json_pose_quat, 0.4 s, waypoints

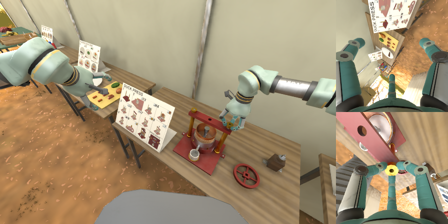R 542 -244 263, 0 0 -100, -14 -99 0, 25, tips 0 -21 146, 18 10 146, -18 10 146. L 509 343 442, 64 18 -74, -71 -22 -67, 130, tips 0 74 147, 63 -36 147, -63 -36 147. Base. Head 6 44. Camera 108 9 737, 72 7 -70, 10 -100 0
{"right": {"position": [0.542, -0.244, 0.263], "rotation": [0.001, -0.997, 0.072, 0.001], "gripper": 0.025, "thumb": [0.000, -0.021, 0.146], "index": [0.018, 0.010, 0.146], "middle": [-0.018, 0.010, 0.146]}, "left": {"position": [0.509, 0.343, 0.442], "rotation": [0.282, -0.748, 0.559, -0.220], "gripper": 0.130, "thumb": [0.000, 0.074, 0.147], "index": [0.063, -0.036, 0.147], "middle": [-0.063, -0.036, 0.147]}, "base": [0.000, 0.000, 0.000], "head": [0.099, 0.764]}

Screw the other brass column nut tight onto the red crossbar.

{"right": {"position": [0.542, -0.243, 0.257], "rotation": [0.001, -0.930, 0.367, 0.002], "gripper": 0.010, "thumb": [0.000, -0.004, 0.139], "index": [0.002, -0.003, 0.136], "middle": [-0.002, -0.002, 0.137]}, "left": {"position": [0.509, 0.342, 0.442], "gripper": 0.131, "middle": [-0.063, -0.037, 0.147]}, "head": [0.098, 0.764]}
